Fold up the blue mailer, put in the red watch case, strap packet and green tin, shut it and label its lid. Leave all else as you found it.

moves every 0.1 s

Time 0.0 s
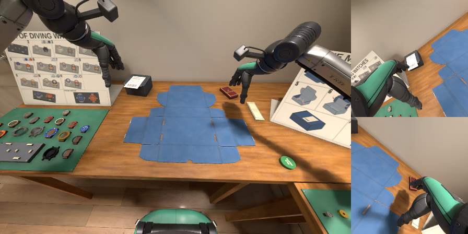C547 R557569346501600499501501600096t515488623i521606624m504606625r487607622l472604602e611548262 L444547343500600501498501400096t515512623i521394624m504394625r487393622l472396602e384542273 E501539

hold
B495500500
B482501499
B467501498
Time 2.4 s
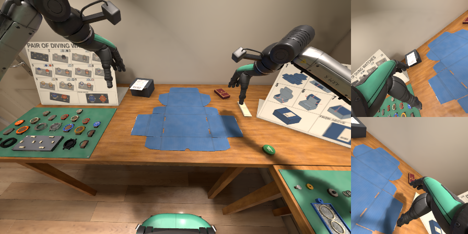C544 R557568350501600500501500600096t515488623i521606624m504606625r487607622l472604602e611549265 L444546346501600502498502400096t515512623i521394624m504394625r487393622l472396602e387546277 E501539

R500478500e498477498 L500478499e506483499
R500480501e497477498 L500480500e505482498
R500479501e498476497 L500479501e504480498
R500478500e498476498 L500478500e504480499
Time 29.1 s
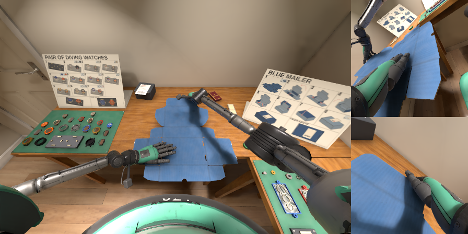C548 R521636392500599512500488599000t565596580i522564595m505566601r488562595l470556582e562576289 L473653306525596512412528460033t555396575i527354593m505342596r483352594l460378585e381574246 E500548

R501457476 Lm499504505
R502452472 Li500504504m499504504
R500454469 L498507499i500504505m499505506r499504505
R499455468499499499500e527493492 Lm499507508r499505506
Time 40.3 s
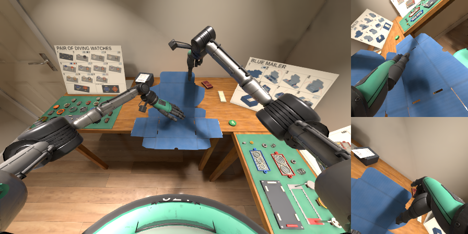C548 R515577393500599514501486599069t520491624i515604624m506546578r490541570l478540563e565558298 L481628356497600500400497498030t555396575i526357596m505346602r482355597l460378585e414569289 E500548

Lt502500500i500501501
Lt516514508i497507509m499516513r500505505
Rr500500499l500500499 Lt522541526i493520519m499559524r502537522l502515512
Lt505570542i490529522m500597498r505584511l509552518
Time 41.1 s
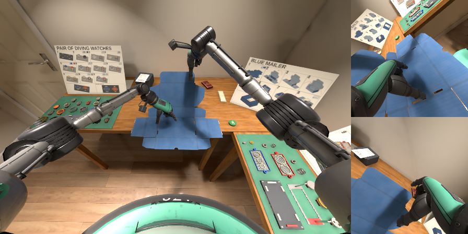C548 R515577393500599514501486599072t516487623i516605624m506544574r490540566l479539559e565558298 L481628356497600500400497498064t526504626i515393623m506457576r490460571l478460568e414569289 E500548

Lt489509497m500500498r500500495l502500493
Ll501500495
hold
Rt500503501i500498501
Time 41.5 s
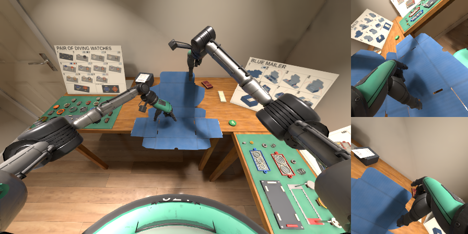C548 R515577393500599514501486599072t516487623i516605624m506544574r490540566l479539559e565558298 L481628356497600500400497498072t516512623i515394624m506457574r490460567l479461560e414569289 E500548

R508504485500499500500t499512502i499488502 L500510499
R521510463501498500500t499516501i499483499e542519479 L499526499
R533517445502497500500t500514497i500487497e558525467 L499532499500500501500
R535519438502496500500t500511491i500491489e560522459 L501524499
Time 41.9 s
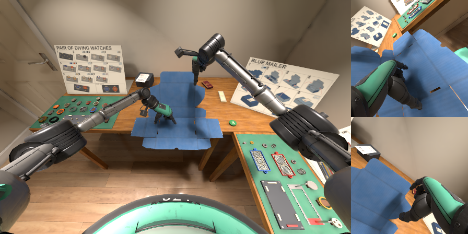C549 R521580381500599516499484599048t515503624i515588623m506544574r490540566l479539559e579564291 L481636356497600499400497498072t515513623i515394624m506457574r490460566l479461560e417572289 E500548

R530522437502496500500t501512483i501489484 L501515500
R520527437503496500500t501509486i501491487 L500514499
R506534439504497500500i501497494 L499516499
R494541444505498500500t499501499i500501500 L499515499
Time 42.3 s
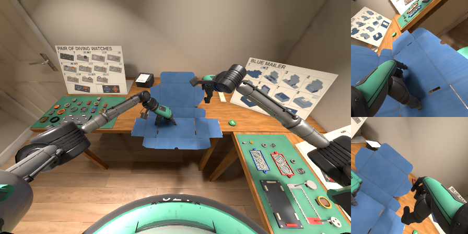C548 R529591357499598521494478597030t516516607i516577608m506544574r490540566l479539559e598571273 L481638358499600501400499498072t515513623i515394623m506457574r490460566l479461560e418573290 E500548

R483546449506499500500t500506499i501495498m500499498r500501498l500500498
R477548453507500500500t500501499i500499499m500499500r500501500l501500500e503521471
R472547454508500500500e496523474 Lt500499500
R471547455508500501500m500500501r500500501l500500501e491526474
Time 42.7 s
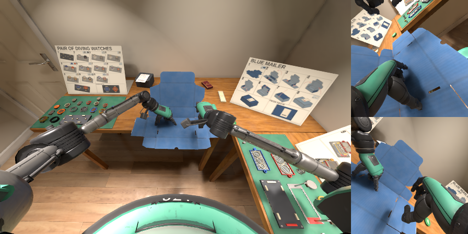C548 R521608336498595532494468595027t516518606i516576607m506543574r490541566l479539559e600579260 L481638357500600501400500498073t515513622i515394624m506457574r490460566l479461560e418573289 E500548

R471548458508500501500e486527474
R473551463507500501500e483526476 L500514499t499498501
R477550475505500500500
R482548488503500500500 Lt500498500
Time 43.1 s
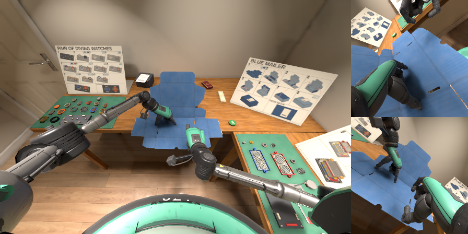C548 R510628321497591541494459591028t516517606i516577607m506543574r490541566l478539559e594589251 L481638357500600501400500498073t515513623i515394624m506457574r490460566l479461560e418573289 E500548

R486546499 Lt500497500i501501500
R488546504
R491535504e485509501 Lt500495501
R496518503 Lt500494501
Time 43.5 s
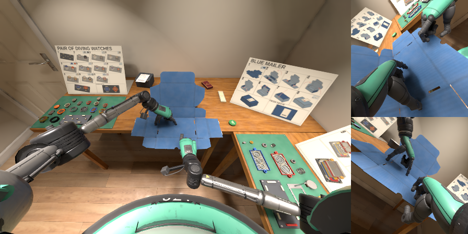C548 R504645320497590543494457590028t516517606i516577607m506543574r490541566l478539559e587595248 L481638357500600501400500498073t516513622i516393623m506457574r490460566l479461560e418573289 E500548

Lt500495501i500503501
Li500504502
Lt499496501
Li500505502
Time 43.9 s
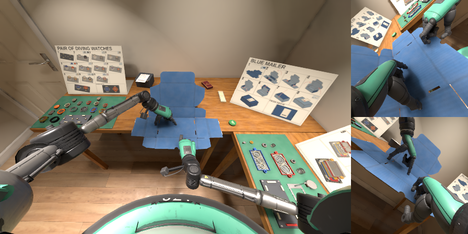C548 R504646320497590543494457590028t516517606i516577607m506543574r490541566l478539559e586595249 L481638357499600501400499498073t515512622i515393623m506457574r490460566l479461560e418573289 E500548

hold
R501501503
R501501504 Li500504501
Lt499495501
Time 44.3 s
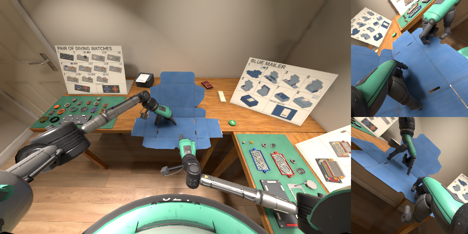C548 R504646320497590543494457590028t516517606i516577607m506543574r490541566l478539559e586595249 L481638357500600501400500498073t515513622i515393623m506457574r490460566l479461560e418573289 E500548

hold
Li500505502
hold
Li500506502
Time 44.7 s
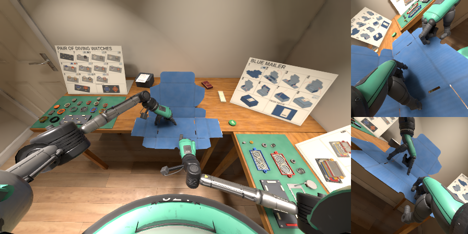C548 R504646321497590543494457590028t516517606i516577607m506543574r490541566l478539559e586595249 L481638357499600501400499498072t515512622i515393623m506457574r490460566l479461560e418573289 E500548

hold
R501500506
R501500518 Li500506502
R501495528499501500500 Li501507502
R502480528496503500500 Li501508502
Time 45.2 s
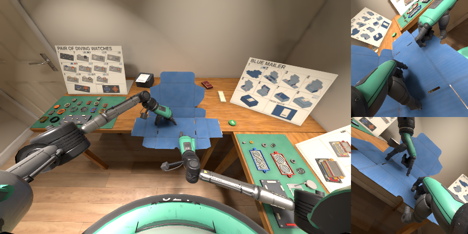C548 R504645326497591542494458590028t516517606i516577607m506543574r490541566l478539559e585595252 L481638357500600501400500498072t515512622i515393623m506457574r490460566l479461560e418573290 E500548

R502468522493505500500e497495518
R503467521489507500500t500501500 Li501509503
R502472526487508501500t500502499 Li502511503
R501478539490507501500 Li502512504
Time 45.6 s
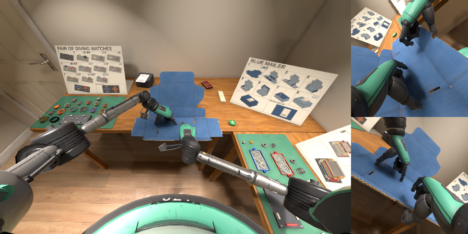C548 R505634334501595530502470595030t516515608i516577607m506543574r490541566l478539559e582594259 L481638358500600501400500498072t515512622i514394623m506457574r490460566l479461560e418573289 E500548

R502484548494506500500t500503498 Li502514504
R503496547495510500500 Li502515504
R504506539494513501500t500504498
R504513529496510501500t500503498e481498515
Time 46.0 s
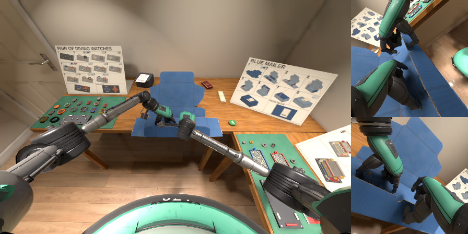C548 R506632349503597522514478596028t516517606i516577607m506543574r490541566l478539559e573593268 L482638358500600501400500498071t515512622i514395624m506457574r490460566l479461560e418573289 E500548

R503513520498505500500 Li503514504
R502509512
Li505514504
hold
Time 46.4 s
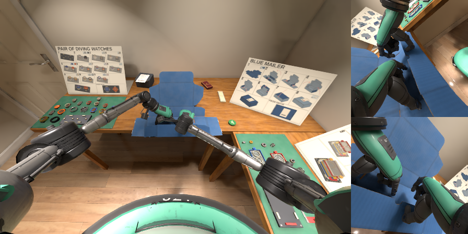C548 R506634353504598520518480596027t515518606i516577607m506543574r490541566l478539559e570592271 L482638358500600502400500497071t514512622i512395624m506457574r490460566l479461560e418573290 E500548

Li506513504
Rt502501499 Lt501496501i507513504
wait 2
Rt503501499 Li507513504
Rt503501500
Li508513504
hold
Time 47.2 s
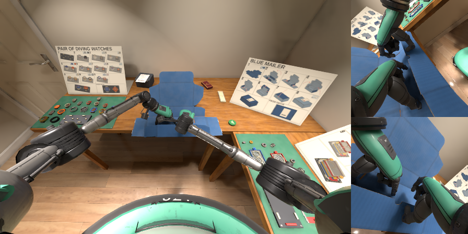C548 R506634353504598520518480596027t515517606i516577607m506543574r490541566l478539559e570592271 L482638358500600502400500496071t515511622i515395624m506457574r490460566l479461560e418573290 E500548

Rt503501499
hold
Rt504501499
hold
hold
hold
Li507514504
hold
Rt504501500
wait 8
Rt504502499
hold
hold
hold
R500497493503494499500t503495505i499505506
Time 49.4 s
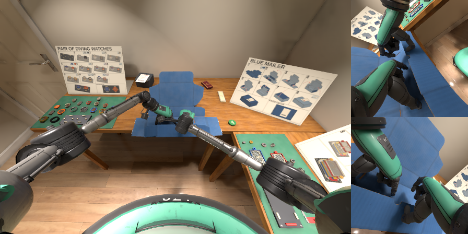C548 R506634353504598520518480596028t516517606i516577607m506543574r490541566l478539559e570592271 L481638359500600502400500496070t515511623i515395624m506457574r490460566l479461560e418573290 E500548

R500487477506487499500t504488513i499511514
R506481463505488499500t503483517i499514516
R515477457t498482512i500515510
R524471459500498500500t498484504i500514503e537490481
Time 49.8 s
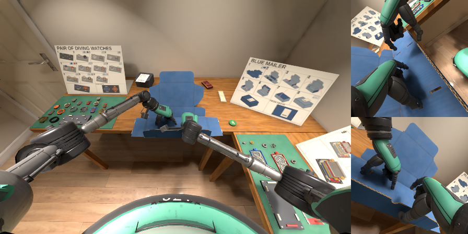C548 R509626340502597526506474596054t519499624i515594625m506543574r490541566l478539559e582591263 L482638358500600501400500496071t517511623i517395624m506457574r490460566l479461560e418573289 E500548

R529467464497498500500i501511499e538483485 Lt497496500i504514503
R533472470491496499500t497494499
R534481474485494499500 Lt497496500
R532489477482493499500i500503499 Li504514504
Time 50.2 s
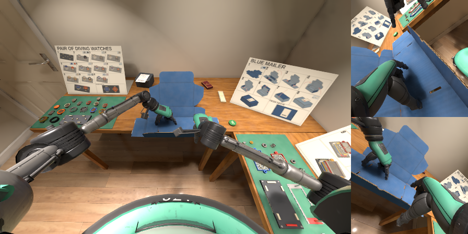C548 R521615327501599516501484599070t516488623i516602625m506543574r490541566l478539559e597584257 L482638358500600501400500496070t517511622i517395624m506457574r490460566l479461560e418573289 E500548

R529494479481493499500 Li503514504
R527497480480493498500 Lt496497501
R527497481480492498500
R527497481480492499500
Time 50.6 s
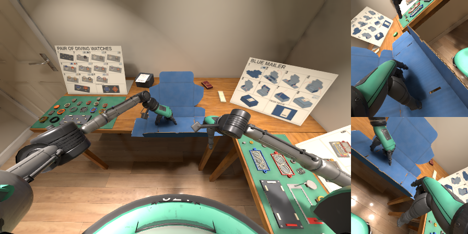C548 R532613318502599490491510599071t515488623i515605624m506543574r490541566l478539559e606575255 L482638358500600501400500497070t516511622i516396624m506457574r490460566l479461560e418573289 E500548

R525497483481493499500
R517498489487495499500
hold
hold
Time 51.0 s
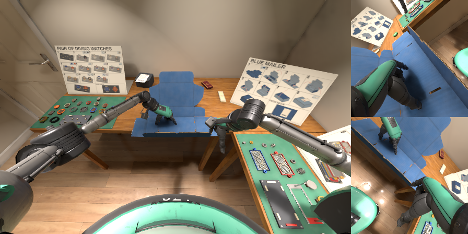C548 R539612312504596473485527595071t515488623i515605624m506543574r490541566l478539559e611569253 L482638358500600501400500497070t515511623i516396624m506457574r490460566l479461560e418573289 E500548

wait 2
R500501501 Lt497496500i503513503
R499502501
R499502500 Lt497496501
hold
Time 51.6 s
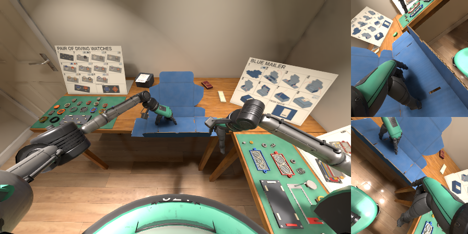C548 R539612312505596473485527595071t515488623i515605624m506543574r490541566l478539559e611569253 L482638358500600501400500497070t515511622i515395624m506457574r490460566l479461560e418573289 E500548

hold
hold
hold
Lt498496500
hold
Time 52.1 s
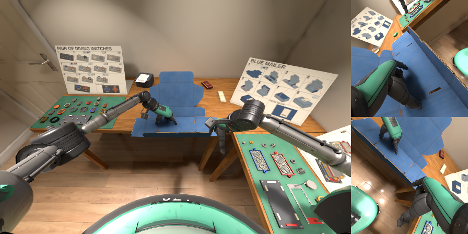C548 R539612312505596473485527595071t515488623i515605624m506543574r490541566l478539559e611569253 L482638358500600501400500497070t515511623i515396624m506457574r490460566l479461560e418573289 E500548

hold
hold
R501505504
R505518508500498500500
R507531511501497500500
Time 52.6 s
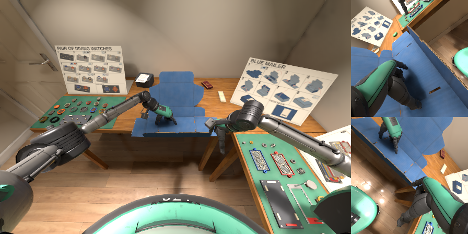C548 R540615313505596473484527595071t515488623i515605624m506543574r490541566l478539559e611569253 L482638358500600501400500497070t515511622i515395624m506457574r490460566l479461560e418573289 E500548

R505540509502498501500 Lt498497501i504514504
R501539509503499501500
R499524520
R496508532 Li504513503
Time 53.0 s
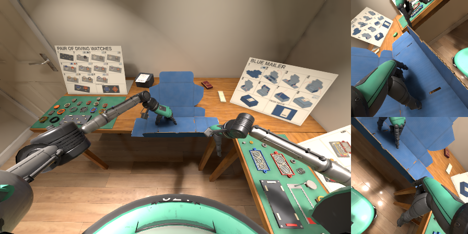C548 R541628316505597476482525595071t515488623i515605624m506543574r490541566l478539559e609573251 L482638358500600501400500497070t515511623i515396624m506457574r490460566l479461560e418573289 E500548

R491499539
R485498536
R476497530e476511527 Lt499496501
R469498520i500503499
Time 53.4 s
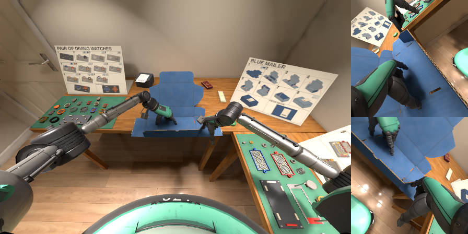C548 R535628330505597476482525595071t515488623i515604624m506543574r490541566l478539559e600578261 L482638358500600501400500497070t515511623i515396624m506457574r490460566l479461560e418573289 E500548

R464499508
R465501496i500503499
R469503488
R475505484i501501500 Lt499497500
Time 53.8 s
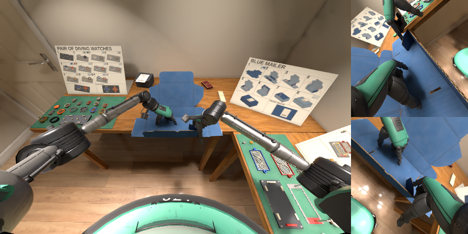C548 R522628330505597477482524595072t515488623i514607623m506543574r490541566l478539559e592583266 L482638358500600501400500497070t515511623i515396624m506457574r490460566l479461560e418573289 E500548

R482508482
R490502487
R500484503500500501500 Lt499496501
R509466519503500501500i501499500
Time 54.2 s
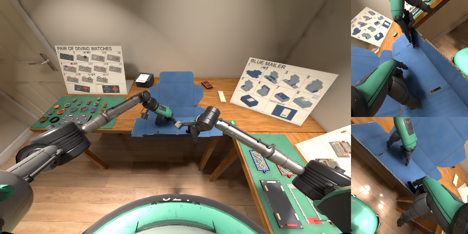C548 R517627325505597477482524595072t515488623i515607623m506543574r490541566l478539559e590584266 L482638358500600501400500497070t515511622i515395624m506457574r490460566l479461560e418573289 E500548

R518461523509499502500i501498501
R526469522513496503500i500499500
R532483528511491503500
R534493538507486502500
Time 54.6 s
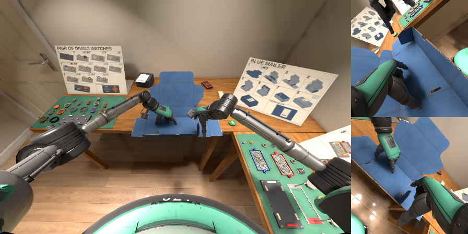C548 R526615335502600491475509596070t515488623i516603625m506543574r490541566l478539559e598578264 L482638358500600501400500497070t515511623i515396624m506457574r490460566l479461560e418573289 E500548

R535499545504484501500
R534501545503483501500
R534502545503483502500
R534503545503483502500
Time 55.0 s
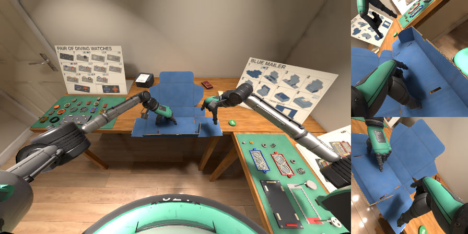C548 R540615352502600496454505588069t515488623i515602625m506543574r490541566l478539559e601573266 L482638358500600501400500497070t515511623i515396624m506457574r490460566l479461560e418573289 E500548

R534504545504483502500
R529509544503484501500 Li504513504
R517523541502489501500 Lt499497500
R504537534501494500500
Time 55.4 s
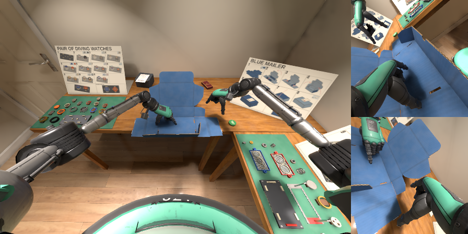C548 R551618370500600499436501577069t515488623i515602625m506543574r490541566l478539559e595571275 L482638358500600501400500497069t515511623i515396624m506457574r490460566l479461560e418573289 E500548

R493548521
R488546505
R489530483
R490510466e523506473
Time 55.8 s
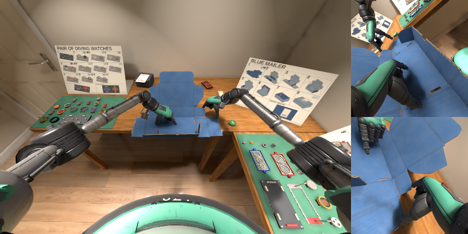C548 R549634373500600499434501576069t515488623i515602625m506543574r490541566l478539559e589576276 L482638358500600501400500497070t516511622i516395624m506457574r490460566l479461560e418573289 E500548

R487496459
R479494461i501504499
R469492472i501505498
R462495484i501506498 Li504513503
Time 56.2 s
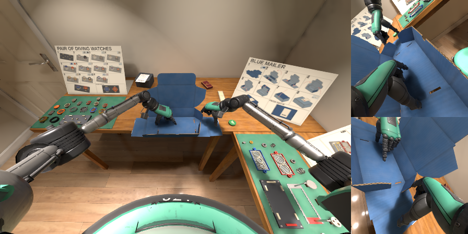C548 R541631358500600500435500576071t515488623i515604624m506543574r490541566l478539559e597577267 L482638358500600501400500497070t515511622i515396624m506457574r490460566l479461560e418573289 E500548

R459501497
R463507507i502505498 Lt500497501
R470512514
R479513515
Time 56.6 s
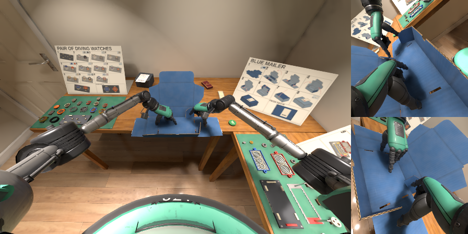C548 R526633358500600500435500576071t515488623i516605624m506543574r490541566l478539559e589580272 L482638358500600501400500497070t515511622i515396624m506457574r490460566l479461560e418573289 E500548

R489508511
hold
hold
Ri500505498
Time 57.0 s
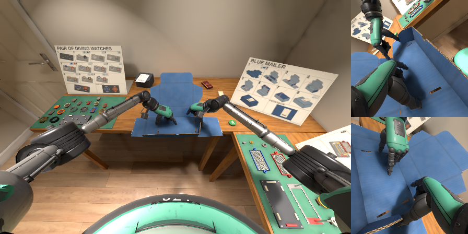C548 R524635361500600500435500576071t515488623i516604624m506543574r490541566l478539559e586581274 L482638358500600501400500497070t515511623i515396624m506457574r490460566l479461560e418573289 E500548

hold
Ri499505498
Ri499505498
R500501502
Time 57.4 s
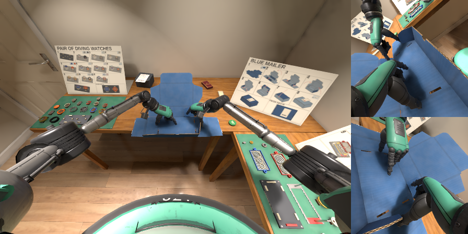C548 R524635361500600500435500576072t515488623i516607623m506543574r490541566l478539559e586581274 L482638358500600501400500497069t515511623i515396624m506457574r490460566l479461560e418573289 E500548

Li503513503
Ri499501499
R500500502i499500500
Ri499499500
